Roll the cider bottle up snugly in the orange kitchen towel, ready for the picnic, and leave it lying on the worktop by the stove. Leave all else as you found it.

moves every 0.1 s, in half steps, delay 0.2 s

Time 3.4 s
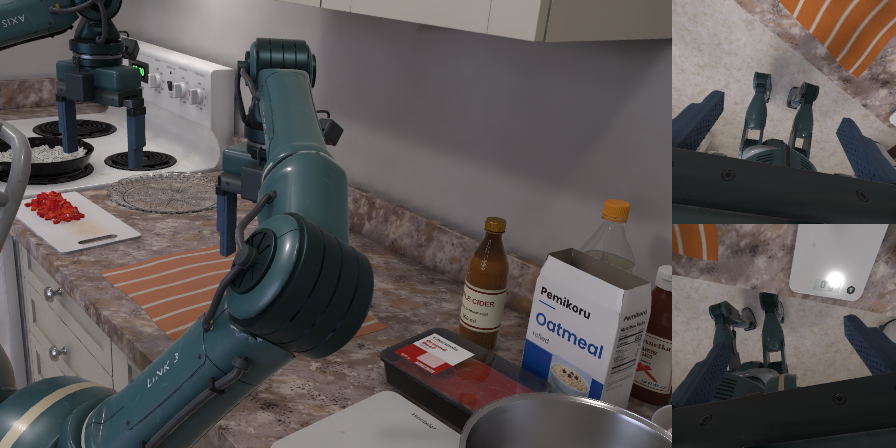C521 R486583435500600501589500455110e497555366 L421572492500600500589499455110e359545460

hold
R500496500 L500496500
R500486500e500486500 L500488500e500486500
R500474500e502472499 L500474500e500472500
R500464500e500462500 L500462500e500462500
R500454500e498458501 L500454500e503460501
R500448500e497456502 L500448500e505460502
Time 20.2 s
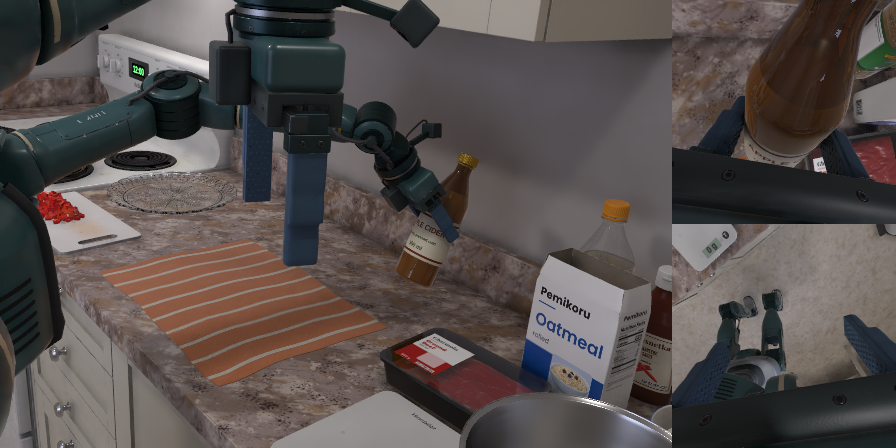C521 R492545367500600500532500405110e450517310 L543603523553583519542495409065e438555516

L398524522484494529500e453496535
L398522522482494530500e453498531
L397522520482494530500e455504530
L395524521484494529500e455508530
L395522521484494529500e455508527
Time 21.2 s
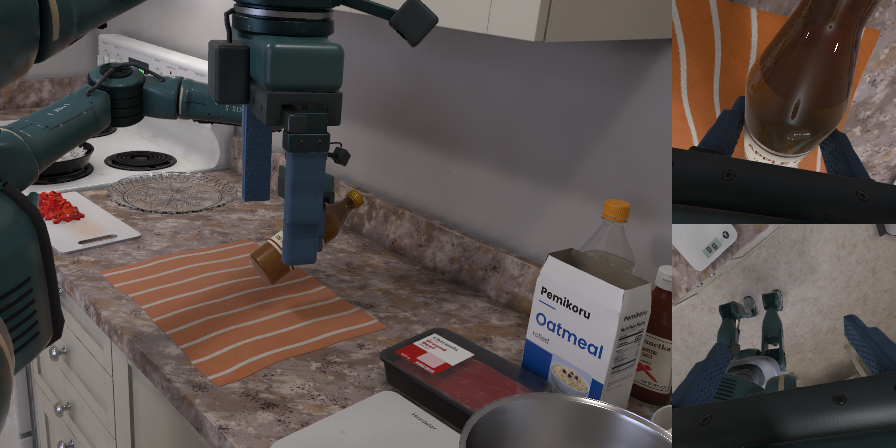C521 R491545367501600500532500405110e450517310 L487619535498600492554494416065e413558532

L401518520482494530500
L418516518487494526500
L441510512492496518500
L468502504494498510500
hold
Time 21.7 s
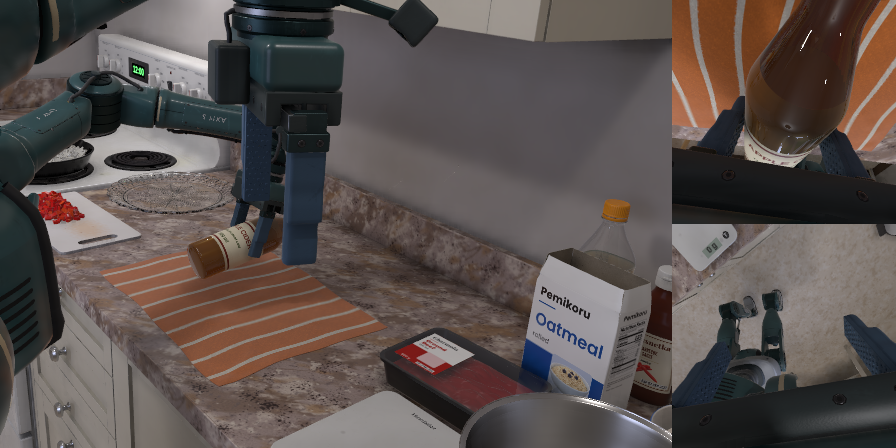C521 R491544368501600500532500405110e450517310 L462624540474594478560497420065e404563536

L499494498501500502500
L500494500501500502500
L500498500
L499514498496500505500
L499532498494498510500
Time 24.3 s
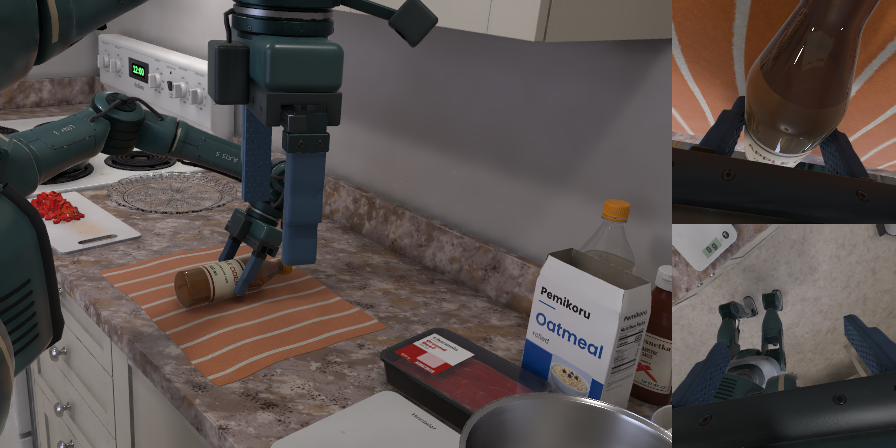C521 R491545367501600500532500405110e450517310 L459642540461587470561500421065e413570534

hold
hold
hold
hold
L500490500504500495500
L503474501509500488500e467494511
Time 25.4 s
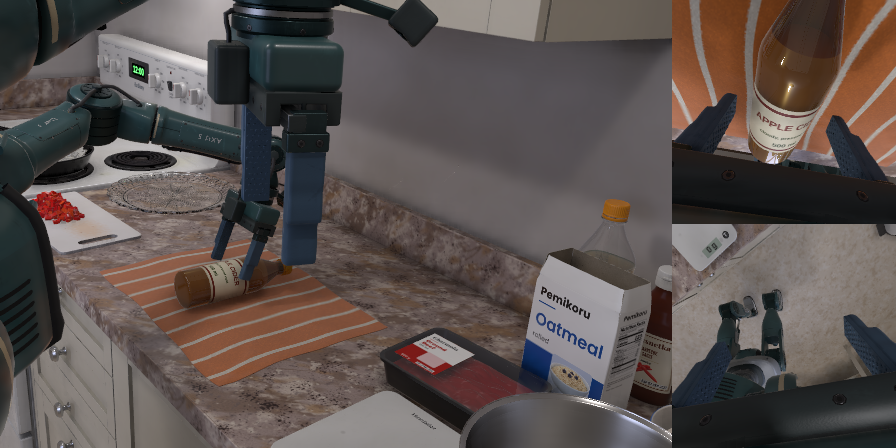C521 R491544367501600500532500405110e450517310 L460629541476595481562500422083e400565537

L528488464509468495500
L531500460506464499500
L531504460506464499500
L530504458505462497500
L530504458503462498500
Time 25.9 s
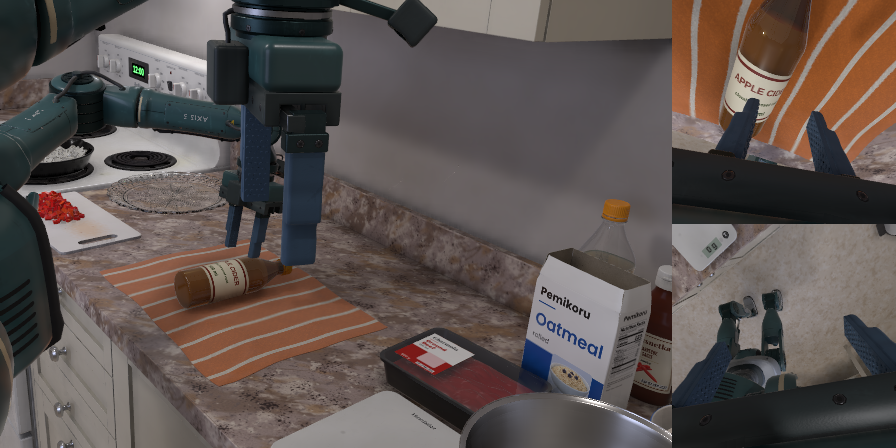C521 R491545367501600500532500405110e450517310 L468623532488599488581503442040e400563536

L528504459504462500500
L528506459504462500500
L529508461504464500500e523488492
L529510461503464498500e526486490
L528514464505462497500
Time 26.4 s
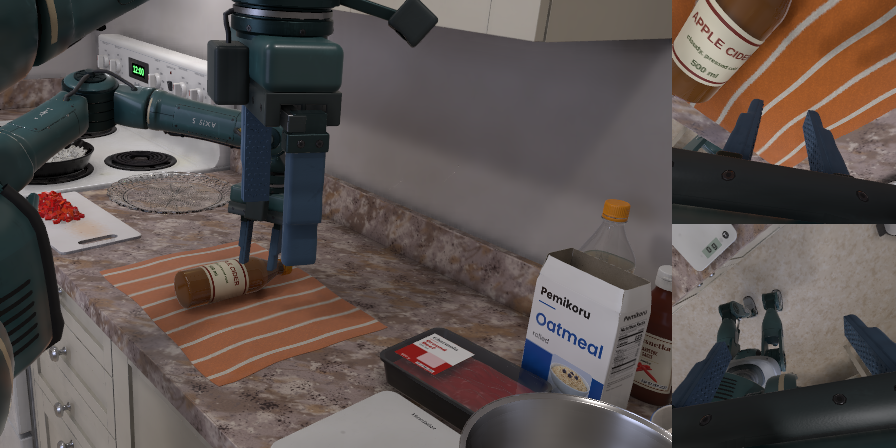C521 R491545367501600500532500405110e450517310 L476624521493599489597505474040e407561535

L526518465506462499500
L525520466504462500500
L524524469504464500500
L524526469506462499500
L525526466505462497500
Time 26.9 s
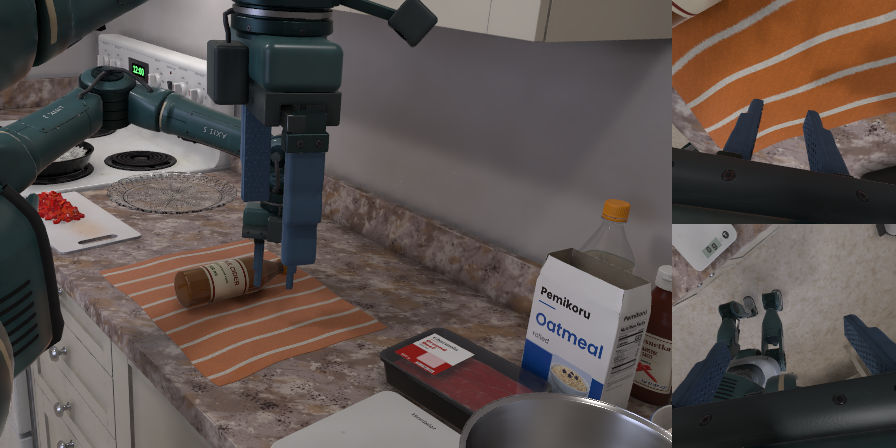C521 R491545367501600500532500405110e450517310 L483629511496600492599504510040e414559532

L523526467505464497500
L524526469504464500500
L524526469504462500500
L524526469506462499500
L519530473503470498500e533500482
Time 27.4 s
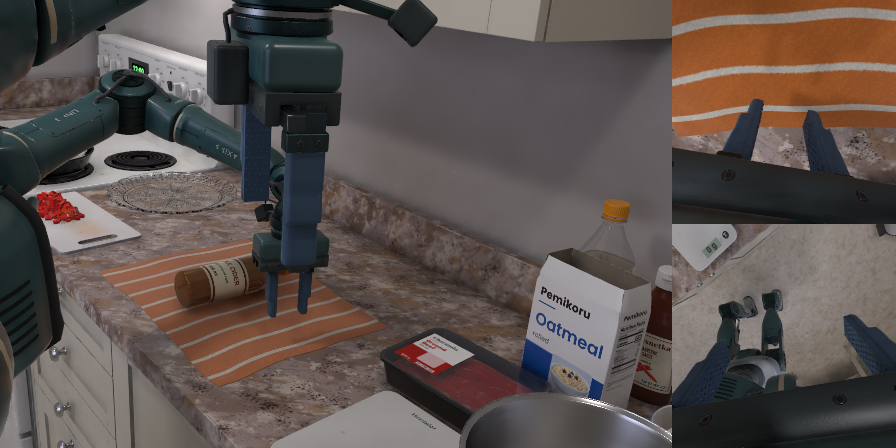C521 R491544367501600500532500405110e450517310 L490636502499600497590502544040e424560528

L514534483502480499500
L505532493502490499500
L501524497
L499512498
L500504500
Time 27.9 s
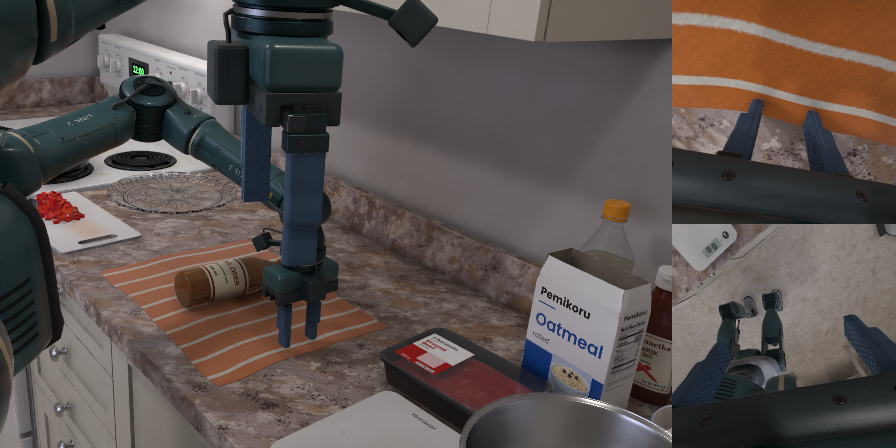C521 R491545367501600500532500405110e450517310 L493644497500600500579500562040e430561524

hold
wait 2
L500502500
L500508500
L500512500
L500512500
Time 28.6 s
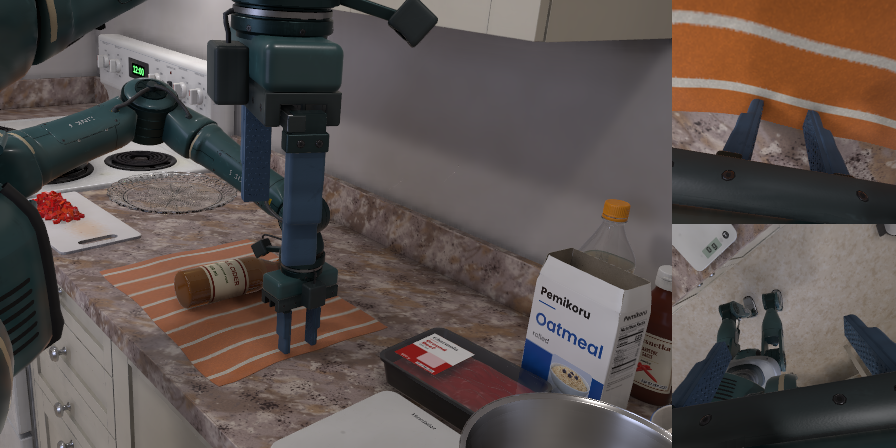C521 R491545367501600500532500405110e450517310 L493646497500600500579500562040e430562524

L500500500
hold
hold
hold
hold
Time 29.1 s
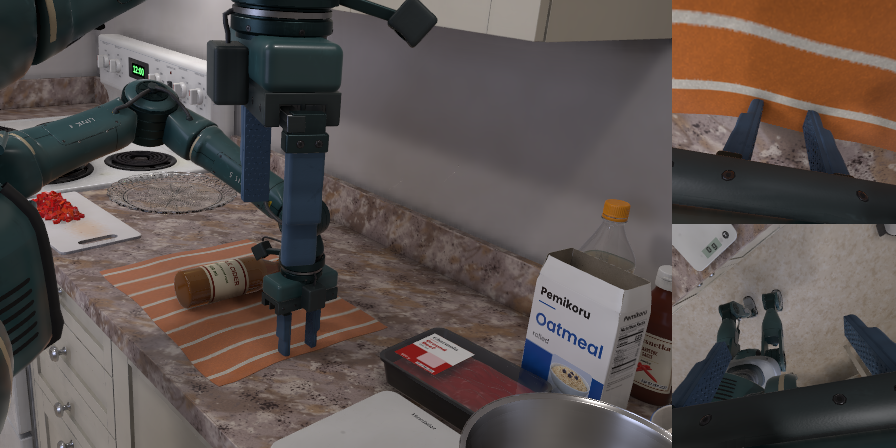C521 R491545367501600500532500405110e450517310 L493646497500600500579500562040e430562524

hold
L500504500
L500506500500500500490
L498506501500500500490
L500506500500500500490
L501506502500500500490
L500506500500500500490
L500506500500500500490
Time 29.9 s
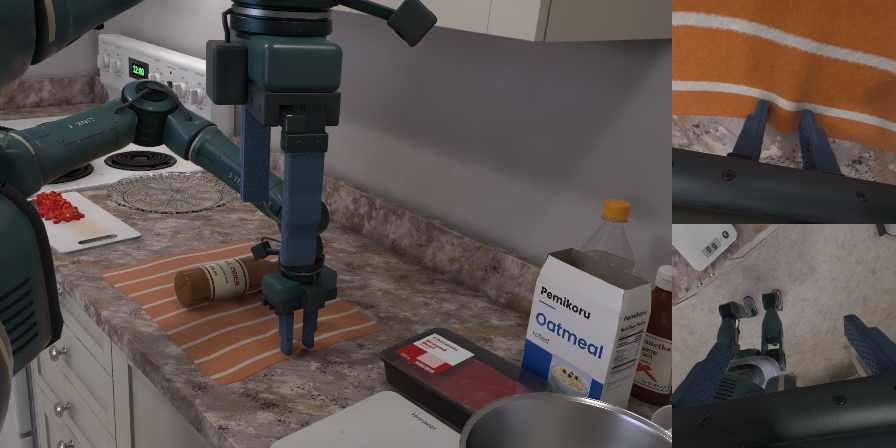C521 R491544367501600500532500405110e450517310 L493647497500600500579500562030e430562524

hold
L499506503500500500490
L498506501500500500490
L500506500501500502494
L500506500501500502494
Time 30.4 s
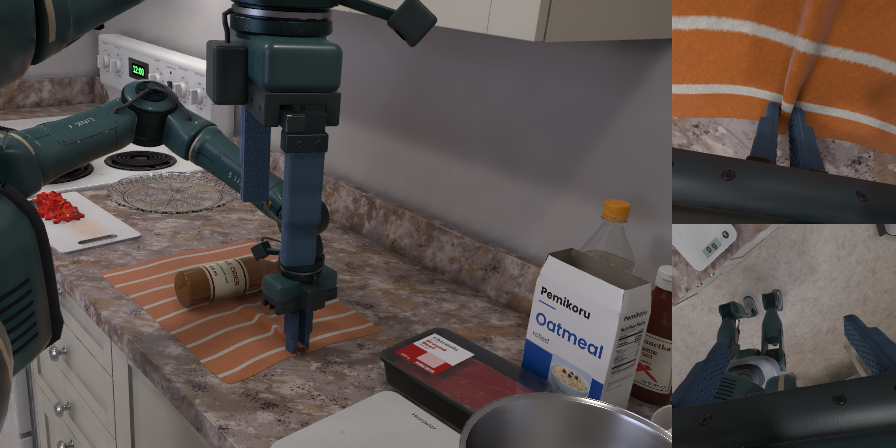C521 R491545367501600500532500405110e450517310 L493647497501600500579500562011e430563525

L500506500500500500500
L498502501
L493488508
L487466518
L479440528
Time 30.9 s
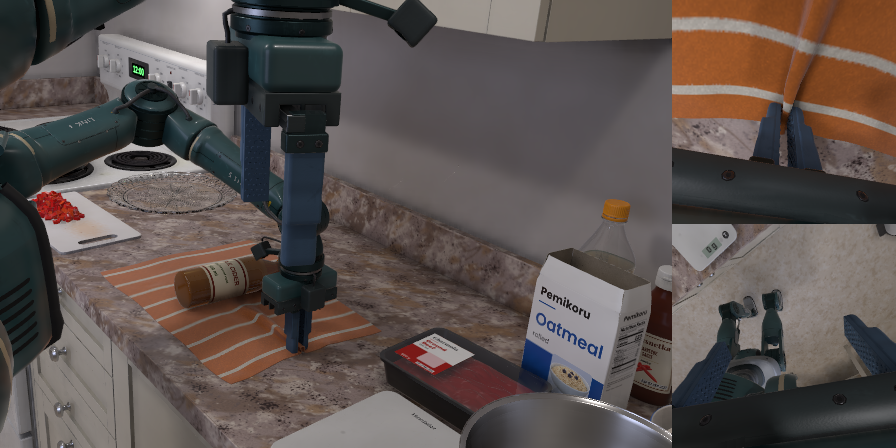C521 R491545367501600500532500405110e450517310 L493646498500600500579500562008e429562525

L472424536
L467420543497500499500
L461424549495500498500
L458430556494500497500
L453434560493500495500e420494521
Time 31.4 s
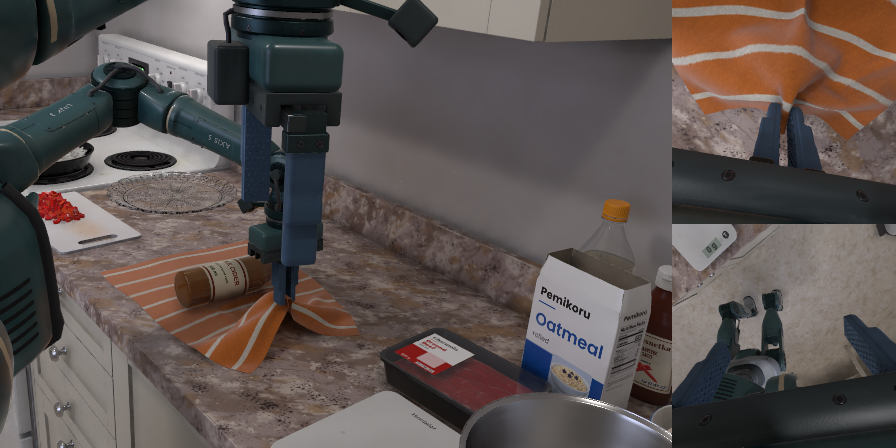C521 R491545367501600500532500405110e450517310 L484626509502600498579500562008e413556531

L447442566492500493500
L445454569489500492500
L443468575489500492500
L441482579488500491500
L441500579486500492500
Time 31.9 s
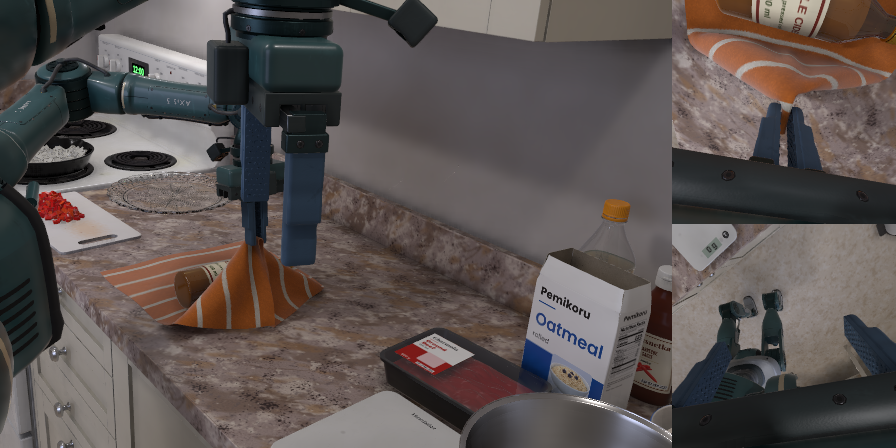C521 R491544367501600501532500405110e450517310 L470612527509599488579500561008e390560537

L441514576485500490500
L447532569487500489500
L452548561487498489500
L461560549484498488500
L472564536484500488500
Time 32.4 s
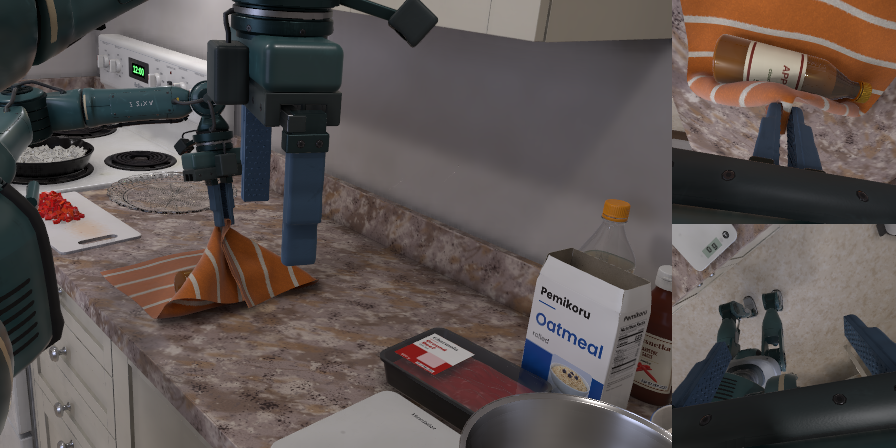C521 R491544367501600501532500405110e450517310 L454618547520595475579500562008e373572537

L485564522488500491500
L495562507492500493500
L503556496494500494500
L505552493495500496500
L506540494496500497500
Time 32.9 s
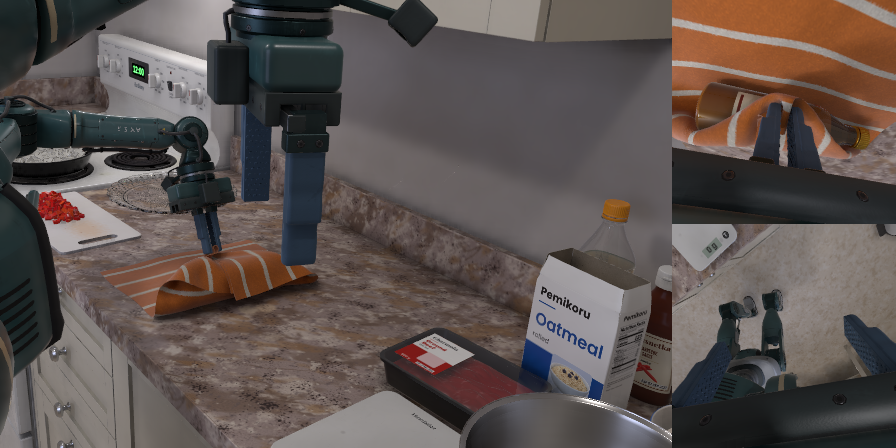C521 R491544367501600500532500405110e450517310 L451635551528589465579500562008e370576537

L504528495
L503514496
L501504497
hold
hold
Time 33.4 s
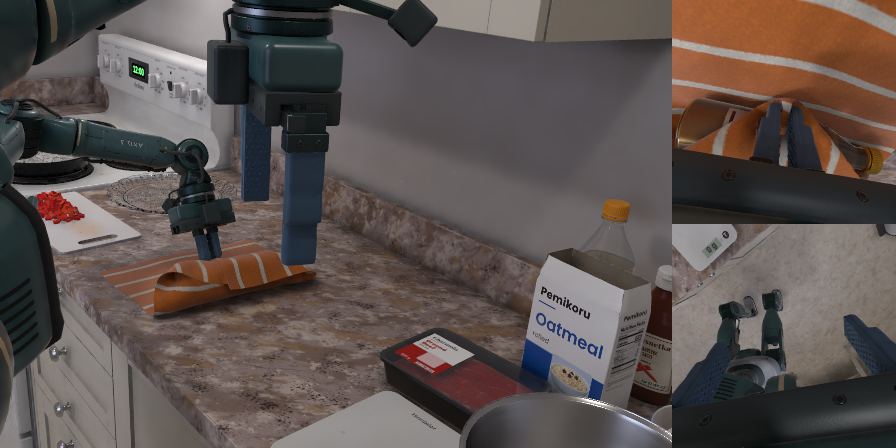C521 R491544367501600500532500405110e450517310 L452641551529589463579500562008e371576537

hold
hold
hold
L502500499500500500520
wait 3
L500500500500500500507
